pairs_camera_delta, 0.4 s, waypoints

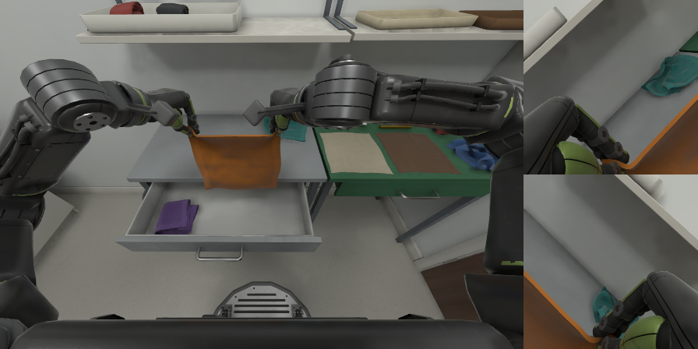R 37 -110 425, -9 38 92, -26 -90 34, 0, tips 13 40 125, 24 49 125, 6 52 126, -10 43 56, -22 42 51. L -171 -110 428, 9 38 92, -26 90 -35, 0, tips 14 -39 125, 24 -48 125, 6 -51 126, -10 -43 56, -22 -42 51. Base. Head 0 50. Camera 1280, 0 -64 -77

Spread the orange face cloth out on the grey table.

R: position x=-2 y=+0 z=-1 rotation rx=+0.0 ry=+0.2 rz=-0.1 thumb thumb_x=+4 thumb_y=+18 thumb_z=-6 index index_x=-2 index_y=-7 index_z=-3 middle middle_x=-1 middle_y=-9 middle_z=-4 ring ring_x=+0 ring_y=+0 ring_z=+0 little little_x=+0 little_y=+0 little_z=+0 | L: position x=-1 y=+0 z=+0 grip=+1 thumb thumb_x=+3 thumb_y=-19 thumb_z=-7 index index_x=-3 index_y=+8 index_z=-3 middle middle_x=-1 middle_y=+9 middle_z=-5 ring ring_x=+0 ring_y=+0 ring_z=+0 little little_x=+0 little_y=+0 little_z=+0 | base forward=+4 left=+90 turn_left=-0.1
